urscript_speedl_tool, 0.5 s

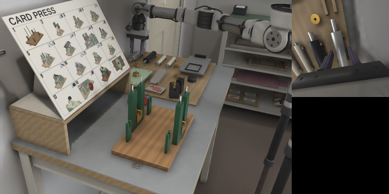R -33 504 1420, -5 99 -12, -93 -1 37, 45. Base. Camera 550, 2 48 88, 100 -4 0

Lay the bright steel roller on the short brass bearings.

speedl(in_tool([-0.004, 0.000, 0.031, 0.00, 0.00, 0.00]), a=5)
rq_move(151)
set_base([0.000, 0.000, 0.000])
